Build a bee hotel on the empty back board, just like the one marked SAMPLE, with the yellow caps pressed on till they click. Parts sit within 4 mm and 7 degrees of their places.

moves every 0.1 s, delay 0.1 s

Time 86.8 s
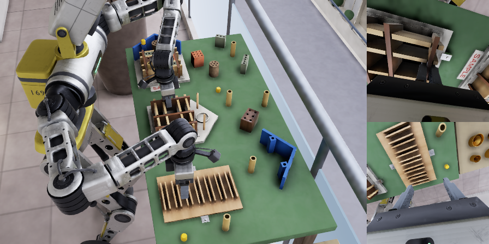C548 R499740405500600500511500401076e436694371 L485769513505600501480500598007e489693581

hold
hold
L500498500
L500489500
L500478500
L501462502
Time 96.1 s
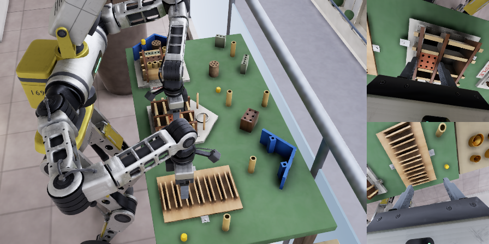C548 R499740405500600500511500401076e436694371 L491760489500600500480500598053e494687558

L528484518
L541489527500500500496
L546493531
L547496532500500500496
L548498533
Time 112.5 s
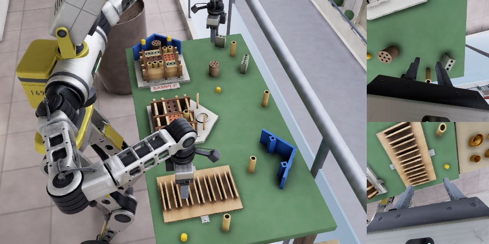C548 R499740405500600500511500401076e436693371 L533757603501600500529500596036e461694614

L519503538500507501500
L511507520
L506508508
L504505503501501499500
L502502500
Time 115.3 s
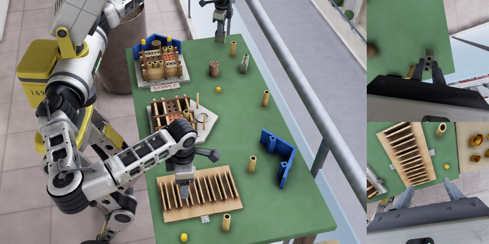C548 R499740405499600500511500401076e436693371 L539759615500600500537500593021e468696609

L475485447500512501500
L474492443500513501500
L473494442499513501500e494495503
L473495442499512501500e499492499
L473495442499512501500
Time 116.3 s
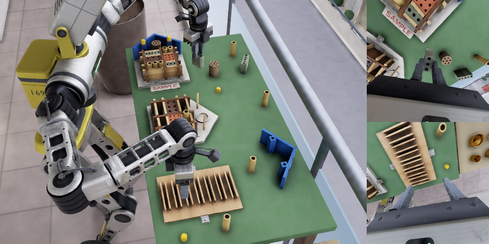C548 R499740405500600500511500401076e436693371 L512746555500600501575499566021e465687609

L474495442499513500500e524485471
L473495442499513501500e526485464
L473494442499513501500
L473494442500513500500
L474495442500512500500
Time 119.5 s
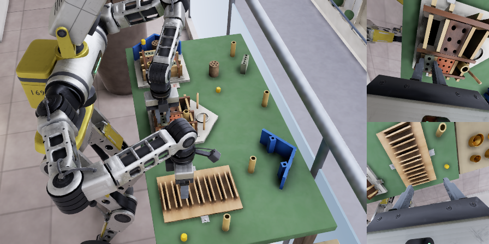C548 R499740405500600500511500401076e436693371 L481762486500600500598500519022e493683554

hold
L500498500
L501490501e497491502
L503481505
L513481520
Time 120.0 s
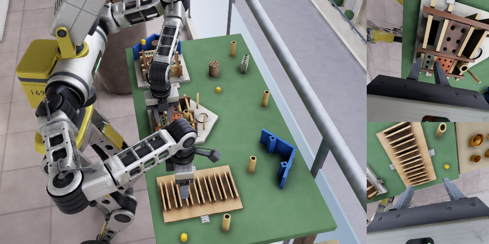C548 R499740405499600500511500401076e436693371 L481760486500600500598500519031e492682554

L524486537
L531493548
L532497551
L533499551
L533499551
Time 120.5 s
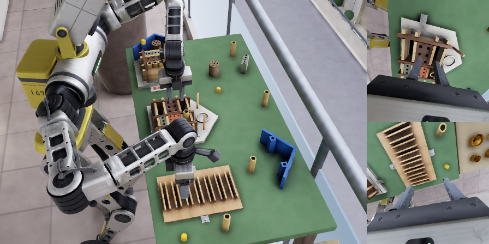C548 R499740405500600500511500401076e436693371 L494753507500600499598500519031e487681577

L533499551e481505537
L533499551501500500503
L533499551
L533500551
L533499551
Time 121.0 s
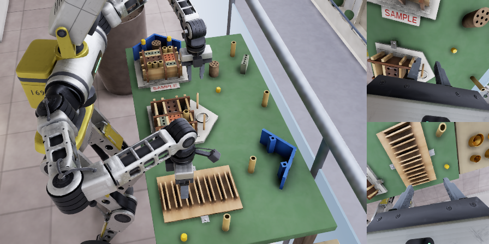C548 R499740405500600500511500401076e436693371 L512752535500600500598500519034e477686597

L533499551
L533499551e492503509
L534499551
L534498551
L533499551
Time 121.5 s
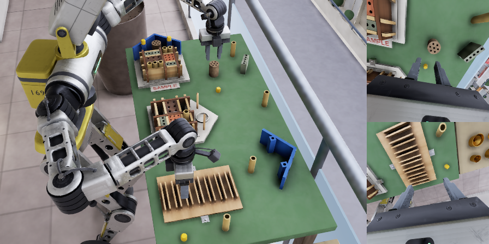C548 R499740405500600500511500401076e436693371 L531752564500600500598500519034e471689604

L533499550
L533499549
L531500545
L528502540
L519507527
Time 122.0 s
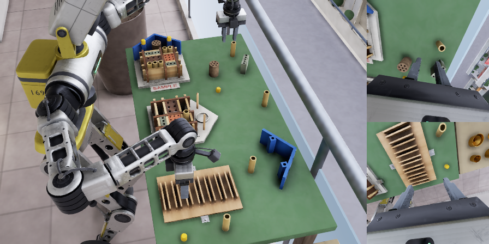C548 R499740405500600500511500401076e436693371 L548752592499600499598501519034e477693600

L510512512
L504510503
hold
hold
hold
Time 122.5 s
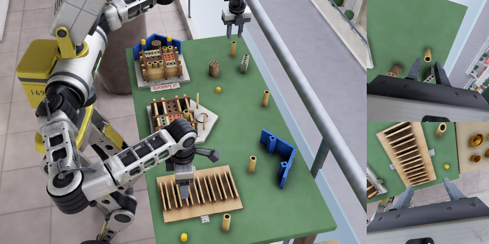C548 R499740405500600500511500401076e436693371 L553756600500600500598500519034e481697595

hold
L500511499
L500521499
L500523500
L500518500
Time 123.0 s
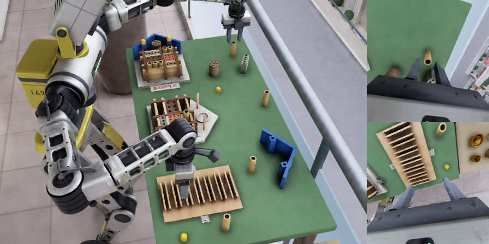C548 R499740405500600500511500401076e436693371 L553760600500600500598500519034e481699595

L500509499
hold
L500500500
L500500500500499500466
hold
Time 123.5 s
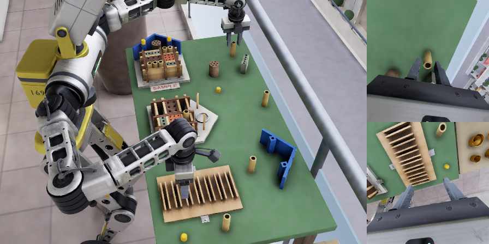C548 R499740405500600500511500401076e436693371 L553765600500600500598500519034e482701595

L500500500500500500500
hold
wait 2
L500490500
L499479499
L492467491e492478509
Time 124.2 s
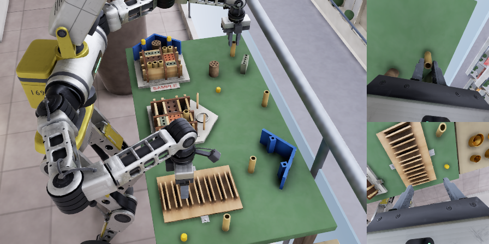C548 R499740405500600500511500401076e436693371 L553763600500600500598500519020e482700595

L484461480e484475516
L474469470e478480521
L467482462
L464490457
L462493455
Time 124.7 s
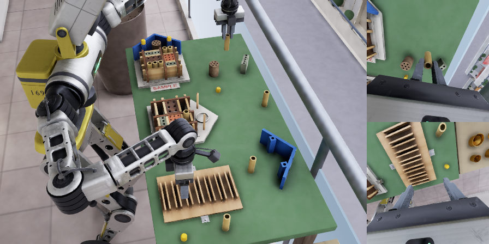C548 R499740405499600500511500401076e436693371 L543747587501600500598499519020e472690604

L461494454
L462494454
L462494454e496492501
L462494454
L462494454
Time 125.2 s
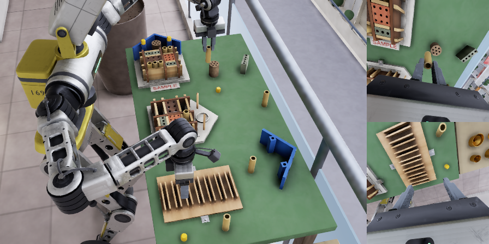C548 R499740405499600500511500401076e436693371 L522744562501600501598499519020e466686608

L462495454
L462495453
L462494453e513484481
L462494454e515482476
L462494454e517482472
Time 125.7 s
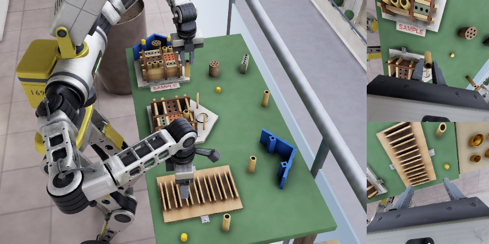C548 R499740405499600500511500401076e436693371 L501740536501600501598499519020e471680602

L462494453e518482467
L463495454e517482462
L468504460e516487463
L474514468
L485517481
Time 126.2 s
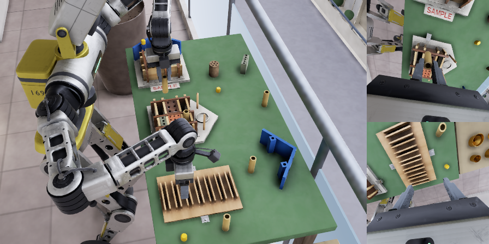C548 R499740405499600500511500401076e436693371 L481739512501600501598499519020e480671583

L495515493
L499510499
L500505499
L500502499
hold
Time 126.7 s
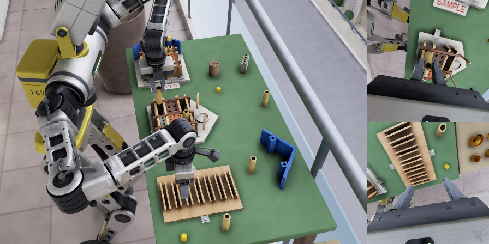C548 R499740405500600500511500401076e436693371 L477745508500600500598500519020e484672577

hold
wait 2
L500504500
L500508500
L500513500
L500517500
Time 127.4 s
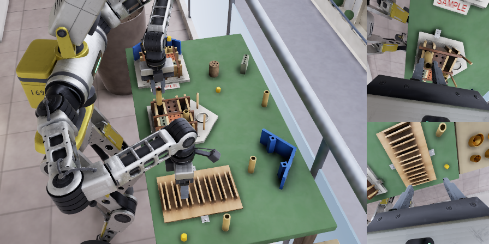C548 R499740405500600500511500401076e436693371 L477747507500600500598500519020e484673577

L500522500
L500526500
L500522500e505508495
L500515500
L500507500
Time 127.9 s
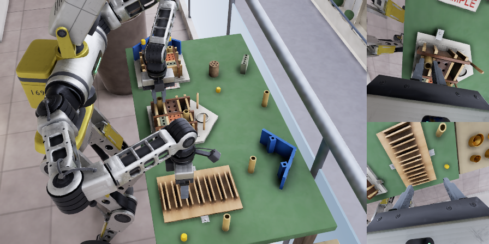C548 R499740405500600500511500401076e436693371 L477759507500600500598500519020e488678574

hold
hold
L500500500500500500510
hold
hold
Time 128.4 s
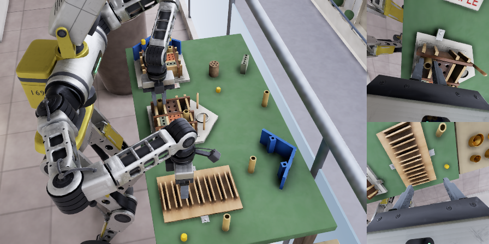C548 R499740405500600500511500401076e436693371 L477761507500600500598500519030e488679574

hold
L500494500
L501484501
L511479508500502500500
L527481521501505500500
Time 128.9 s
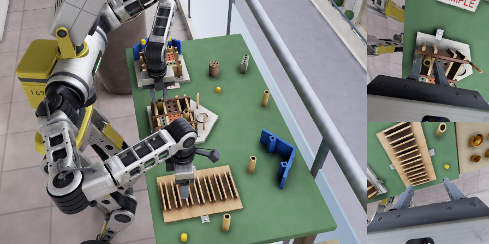C548 R499740405500600500511500401076e436693371 L478756508500600500598500519030e487677575

L540488531502506500500
L546497537502507500500
L549502539502508499503e488510527
L550504540502509499500e489507521
L550503539502509499500e492509516
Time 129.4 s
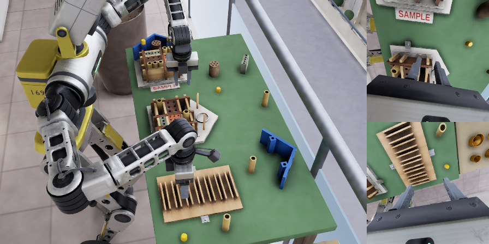C548 R499740405500600500511500401076e436693371 L501752527501600503600499506033e480680591

L550503539503508499500e496510510
L550503540503508499500e499508505
L550503540503508499500
L551503539502508499500
L551503538502509500500
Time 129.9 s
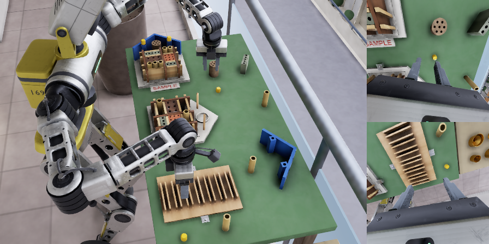C548 R499740405500600500511500401076e436693371 L529754549502600506600499490033e478685596

L551503538503509499500
L550503538503508499500
L547503536502508499503
L542503531502507499500
L536504525502506499500
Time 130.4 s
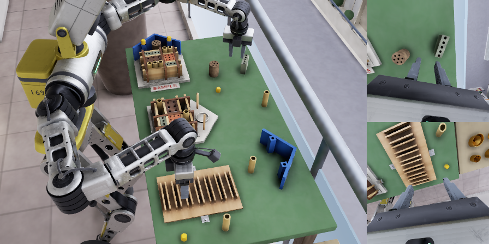C548 R499740405500600500511500401076e436693371 L555756571502600509597500475036e484691589

L523507515502504499500
L511510506
L505508501501501499500
L503505500
hold
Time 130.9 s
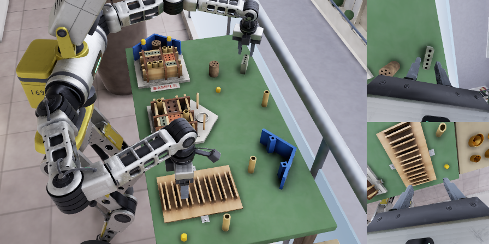C548 R499740405500600500511500401076e436693371 L563760577503599511595500470036e490698579

hold
hold
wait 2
L500509500
L500517499
L499519499
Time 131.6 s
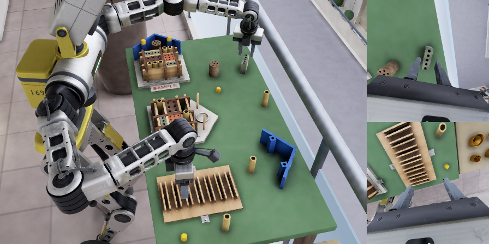C548 R499740405500600500511500401076e436693371 L564761577504599511595500470036e490699579

L499514499
L500508500
hold
hold
L500499500500500500463
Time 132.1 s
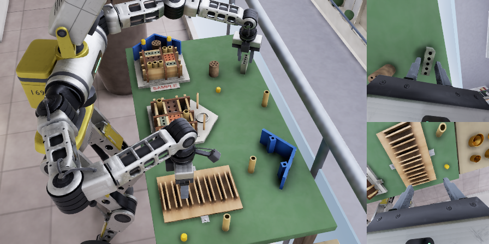C548 R499740405500600500511500401076e436693371 L564768576504599512595500470036e491702578

hold
hold
hold
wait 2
L500489500
L497478497
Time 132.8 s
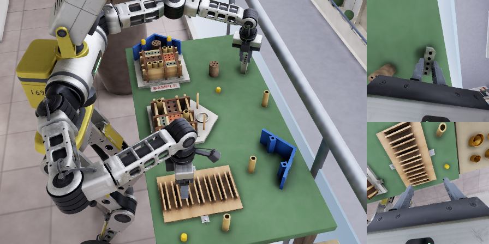C548 R499740405500600500511500401076e436693371 L564768577504599512595500470021e491702578

L487471486500497500500
L476471474499494500500e488472520
L466476464499493500500
L460482458500492501500
L458485455500491501500
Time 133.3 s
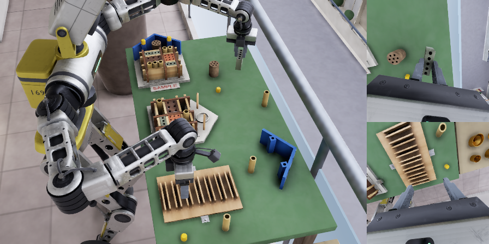C548 R499740405500600500511500401076e436693371 L554754566504599511597499477021e486690586

L457485454499490501500
L457485455499490501500
L457485455500490501500e498483493
L458485454500491501500e500482488
L458486454500491501500e502484485
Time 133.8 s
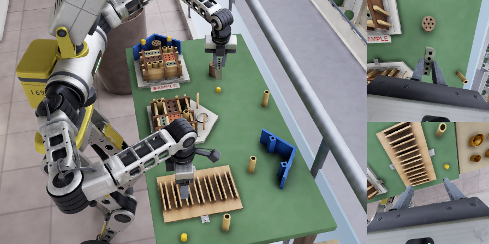C548 R499740405499600500511500401076e436693371 L531745541501599512600499495021e482681588

L458486454499490501500e503484481
L458486455499490501500
L459489456500491500500
L462496459500492500500
L471511469500494501500
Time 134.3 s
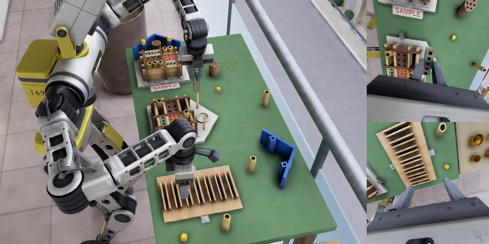C548 R499740405500600500511500401076e436693371 L508738516499599512599499513021e484672577

L481523480500496501500
L491523490
L498517497
L500511500499500500500
L500505500
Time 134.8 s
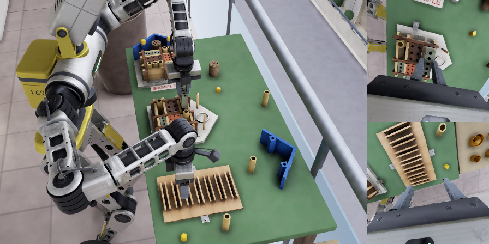C548 R499740405500600500511500401076e436693371 L499747506498599512598500519021e487674568

L500502500
hold
hold
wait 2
L500499500500500499500
L500500500501500498500
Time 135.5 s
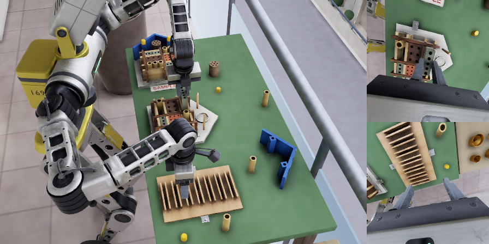C548 R499740405500600500511500401076e436693371 L499748506498599511598500519021e488674569

L500500500501500498500
hold
hold
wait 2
L500503499
L500507499
